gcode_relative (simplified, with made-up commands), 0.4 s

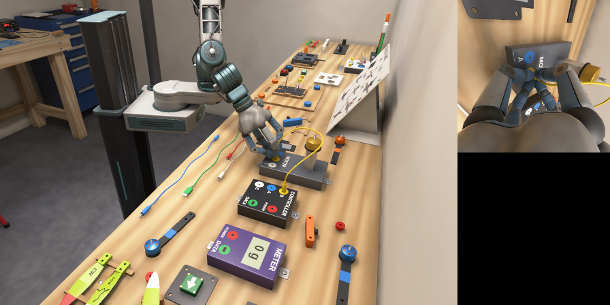R 470 -302 65, 58 -18 -79, 34 -83 44, 7, tips 0 -12 155, 16 0 156, 0 14 155, -9 0 154. Base. Camera 428 -1092 570, -10 83 -55, 99 13 1

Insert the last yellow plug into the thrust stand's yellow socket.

G91 G1 X-4.8 Y1.7 Z10.3 A0.0 B0.0 C0.0 S27.8
M100 (thumb) 0.0 -4.4 1.0
M100 (index) 5.3 0.0 2.3
M100 (middle) 0.0 5.7 1.6
M100 (ring) -6.2 0.0 1.0
